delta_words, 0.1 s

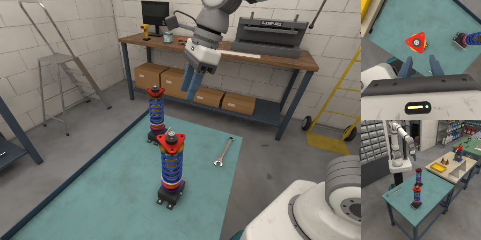R 26 208 419, -27 96 -7, -27 -1 96, 40. Camera 652, 2 59 81, 100 -3 0

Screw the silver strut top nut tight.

R left 11 down 28 near 8 tipaway 1 tipright 5
